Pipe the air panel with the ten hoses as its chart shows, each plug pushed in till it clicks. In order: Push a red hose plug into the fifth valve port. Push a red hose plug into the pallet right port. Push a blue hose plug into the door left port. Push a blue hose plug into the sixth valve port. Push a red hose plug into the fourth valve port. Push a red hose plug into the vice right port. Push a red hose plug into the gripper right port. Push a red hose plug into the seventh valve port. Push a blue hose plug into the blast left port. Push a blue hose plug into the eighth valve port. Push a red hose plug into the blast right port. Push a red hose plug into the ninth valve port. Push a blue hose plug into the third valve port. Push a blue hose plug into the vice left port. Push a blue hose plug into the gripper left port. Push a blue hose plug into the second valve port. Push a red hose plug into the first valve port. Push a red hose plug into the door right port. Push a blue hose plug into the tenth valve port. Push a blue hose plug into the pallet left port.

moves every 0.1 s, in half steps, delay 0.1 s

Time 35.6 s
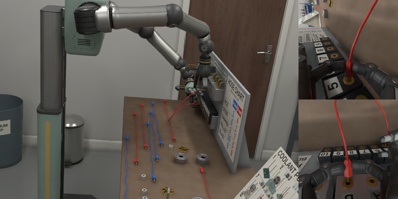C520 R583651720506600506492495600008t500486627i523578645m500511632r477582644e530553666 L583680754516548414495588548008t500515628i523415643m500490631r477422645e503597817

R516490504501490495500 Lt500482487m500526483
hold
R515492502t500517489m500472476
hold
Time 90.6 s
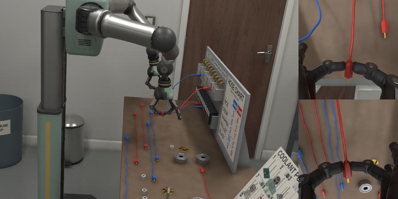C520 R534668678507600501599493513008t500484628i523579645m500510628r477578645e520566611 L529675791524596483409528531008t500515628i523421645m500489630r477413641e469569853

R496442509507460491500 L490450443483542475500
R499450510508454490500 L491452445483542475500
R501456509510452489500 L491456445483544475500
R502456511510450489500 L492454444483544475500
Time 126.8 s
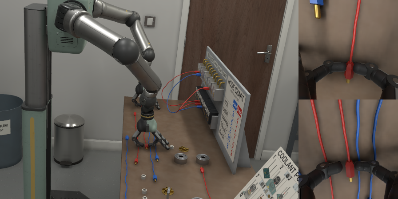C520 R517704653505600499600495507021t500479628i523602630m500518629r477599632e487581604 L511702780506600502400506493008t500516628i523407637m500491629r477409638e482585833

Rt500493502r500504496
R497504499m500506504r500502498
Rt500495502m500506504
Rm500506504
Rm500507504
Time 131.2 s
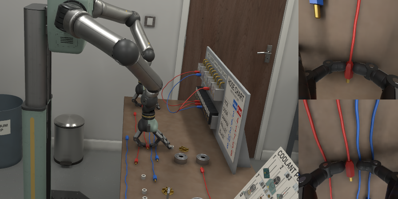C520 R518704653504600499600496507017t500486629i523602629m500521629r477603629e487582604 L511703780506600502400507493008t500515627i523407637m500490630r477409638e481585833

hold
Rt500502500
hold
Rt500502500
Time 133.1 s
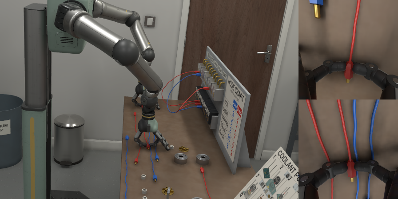C520 R518704653505600499600495507009t500490627i523595636m500517628r477594636e487583604 L511703781506600502400507493008t500515627i523407637m500490630r477409638e481585833

Rt500502500i500499500m500499501r500499500
Ri500502498r500503498
hold
Ri500504497m500498500r500505496
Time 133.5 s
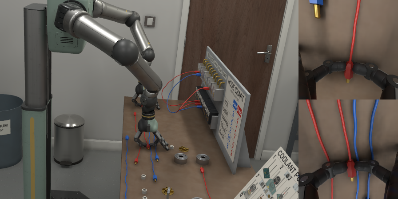C520 R518704653505600499600495507010t500490628i523594636m500517628r477594636e487582604 L511703780506600502400507493008t500515627i523407637m500490630r477409638e482585833

hold
R497506499i500504497
hold
hold
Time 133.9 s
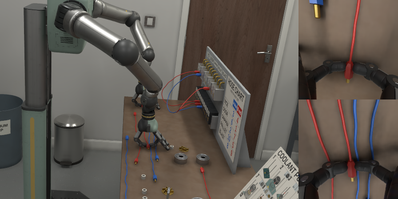C520 R518704653505600499600496507010t500490628i523599633m500518628r477596635e487583604 L511703780506600502400507493008t500515627i523407637m500490630r477409638e481585833

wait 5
R498500501t500501500r500503497
R497502499t500496500i500502498m500500501r500504497
R497506499t500491501i500503497m500502502r500507494
Rt500488501i500504496m500503502
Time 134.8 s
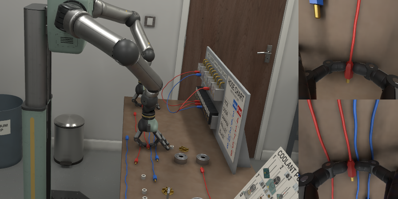C520 R518704653504600499600496507011t500488628i523599633m500517628r477596635e487583604 L511703780506600502400507493008t500515627i523407637m500490630r477409638e481585833

Rt500489501i500504496m500504503r500504496
Rt500490502i500503498m500505504r500503497
Rt500491502m500506504r500503497
Ri500504496
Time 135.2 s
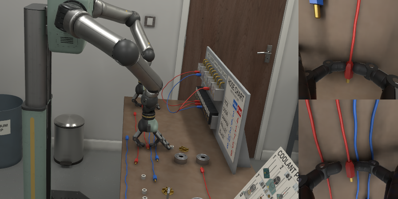C520 R518704653504600499600496507021t500479628i523599632m500518628r477599632e487583604 L511703780506600502400507493008t500515627i523407637m500490630r477409638e481585833

Rt500494502m500507504
Ri500502498m500508505
Rr500504496
Rt500498503m500508505
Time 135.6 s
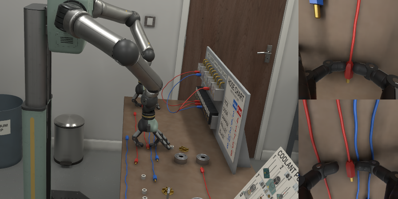C520 R518704653504600499600496507027t500474628i523603629m500519629r477600631e487582604 L511703781506600502400507493008t500515627i523407637m500490630r477409638e481585833

R497504499m500509505
R497500499t500499502m500509505
R499492498t500500502m500509505
R498476497500502500500
R496464498t500503500
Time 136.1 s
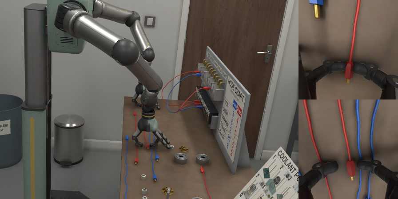C520 R518702653504600499600496506034t500474630i523603629m500526633r477600631e487581603 L511703780506600502400507493008t500515627i523407637m500490630r477409638e481585833

R497462499t500503499m500497498
R497470499m500494497
R497482499m500494497
Rm500496498
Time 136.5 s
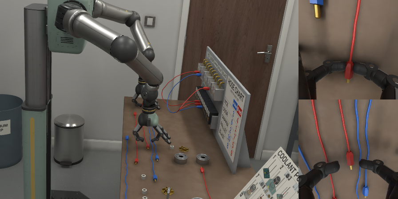C520 R517695652504600499600496506029t500477629i523603629m500524632r477600631e485578601 L511703780506600502400507493008t500515627i523407637m500490630r477409638e481585833

hold
R498498501
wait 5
R499500503
hold
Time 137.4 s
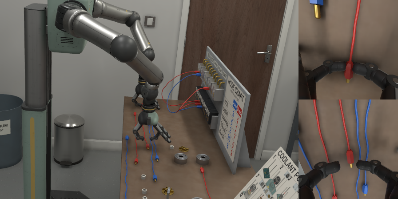C520 R518695652504600499600496506026t500477629i523603629m500521631r477600631e485578601 L511703780506600502400507493008t500515627i523407637m500490630r477409638e481585833

hold
hold
R498502501
R501508502
R503516501
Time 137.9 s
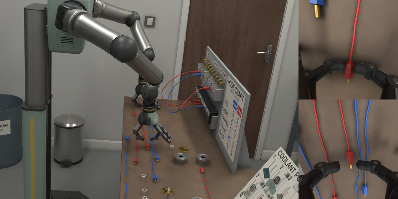C520 R518696653504600499600496506026t500477629i523603629m500521631r477600631e486579601 L511703780507600502400507493008t500515627i523407637m500490630r477409638e481585833

R504522502500498500500
R504526502
R501528502499498498500
R501526502
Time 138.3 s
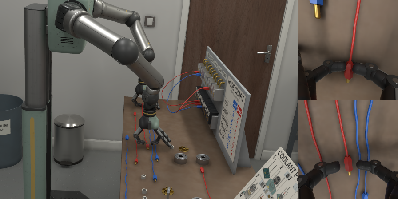C520 R519702653504600498600496507026t500477629i523603629m500521631r477600631e487582604 L511703780507600502400507493008t500515627i523407637m500490630r477409638e481585833

R500524500
R500518500t500501499m500497500r500503498
Rt500503500m500496501
R497510499t500502501m500501502
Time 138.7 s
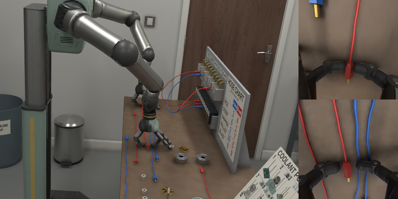C520 R519704653505600498600495507024t500478627i523603629m500520629r477601630e487584604 L511703781506600502400507493008t500515627i523407637m500490630r477409638e482585833

R495508499t500503502m500502502
Rt500503501
hold
R497506499t500503501
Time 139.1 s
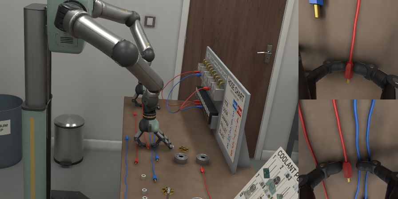C520 R519704653505600498600495507021t500481628i523603629m500520629r477603629e487584604 L511703781507600502400507493008t500515627i523407637m500490630r477409638e481586833

R497506499
Rt500502501m500502502
Rt500502501 Lm500522487r500507504
Rt500502501
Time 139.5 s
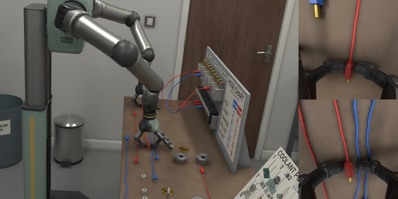C520 R519704653505600498600495507019t500484628i523603629m500520629r477603629e487584604 L511703781507600502400507493008t500515627i523407637m500490630r477409638e481586833

Rt500502501
Rt500502501
Rt500502501
Rt500502501
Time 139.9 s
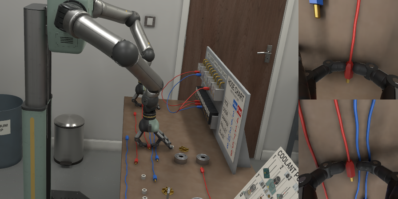C520 R519704653505600498600495507017t500486628i523603629m500520629r477603629e487584604 L511703781507600502400507493008t500515627i523407637m500490630r477410638e481585833

hold
Rt500502501
hold
Rt500502501
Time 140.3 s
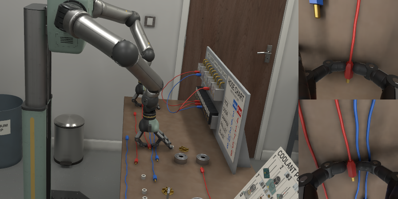C520 R519704653505600498600495507014t500489628i523603629m500520629r477603629e487584604 L511703781507600502400507493008t500515627i523407637m500490630r477410638e481585833

hold
Rt500499501
Rt500502498i500498502m500493498r500498502
Rt500508494i500495505m500483492r500494505
Rt500514490i500494505m500475486
R495506499t500511493i500494505m500480490r500494505
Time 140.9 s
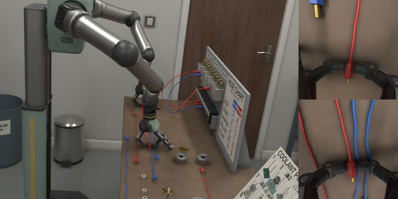C520 R520704653505600498600495507009t500490626i523599632m500517627r477598633e487584604 L511703780507600502400507493008t500515627i523407638m500490630r477410638e481585833

R495506499t500509495i500494505m500484494r500494505
Rt500507497i500494505m500488497r500494505
R495508499t500504498i500495504m500491498r500495503
Rt500503499i500498501m500495500r500499501
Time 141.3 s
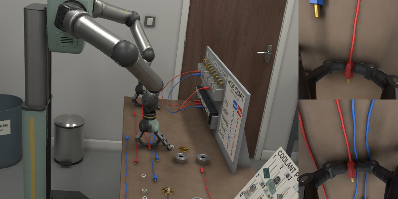C520 R520704653506600498600494507009t500490627i523595635m500517627r477594636e487584604 L511703781507600502400507493008t500515627i523408638m500490630r477410638e481585833

Rt500500501i500500499m500499502r500501499
Ri500502498r500503497
hold
Rt500501500i500504497r500504497
R493508500
Rm500498501
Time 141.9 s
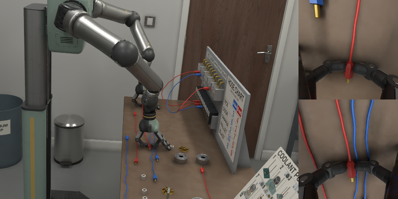C520 R520704653506600498600494507010t500489627i523596635m500517627r477595636e487584604 L511703781507600502400507493008t500515627i523408638m500490630r477410638e481585833

Rr500503498
hold
hold
hold
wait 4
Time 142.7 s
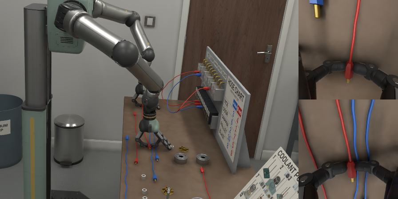C520 R520704653505600498600495507011t500489627i523598633m500517627r477597634e487584604 L511703781507600502400507493008t500515627i523408638m500490630r477410638e481585833

R498500501500500500500i500501499r500503498
R496504500t500497501i500502498m500500502r500504497
R495508499499500503500t500491502i500503497m500502503r500504496
Rt500488503m500504503r500504497
Rt500488503r500504497
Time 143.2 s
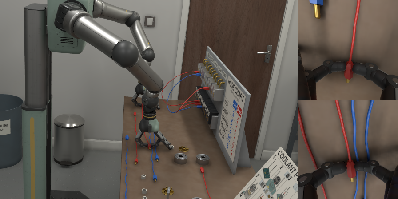C520 R520704653505600498600495507014t500486627i523598634m500517628r477599632e487584604 L511703781507600502400507493008t500515627i523408638m500490630r477410638e481585833

Rt500489503m500505504
Rt500491502m500506504r500501499
Rt500491503m500506505r500501499
R495508499m500507505
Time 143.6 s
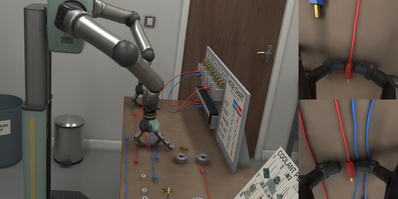C520 R520704653505600498600495507022t500478627i523598634m500518628r477601630e487584604 L511703781507600502400507493008t500515627i523408638m500490630r477410638e481585833

Rm500507505
Rm500508505
Rm500508506
R495506499t500496504m500509506
R495502499
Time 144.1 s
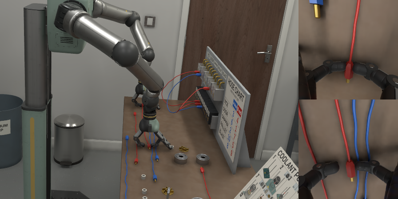C520 R519704653505600498600496507026t500475628i523598634m500519629r477601630e487584604 L511703781507600502400507493008t500515627i523407638m500490630r477410638e481585833

R496496498m500510506
R496482498t500499503
R496468498501500502500t500501500
R496462498t500504498m500500499
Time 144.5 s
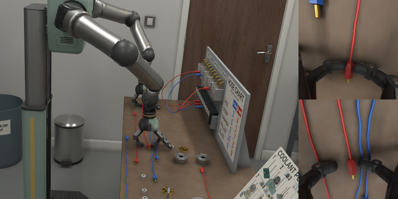C520 R519701653504600498600496507037t500473631i523598634m500527635r477601630e486582603 L511703780507600502400507493008t500515627i523408638m500490630r477410638e481585833

R496466498m500494497
R497480499m500493496
R498492501t500502499
hold
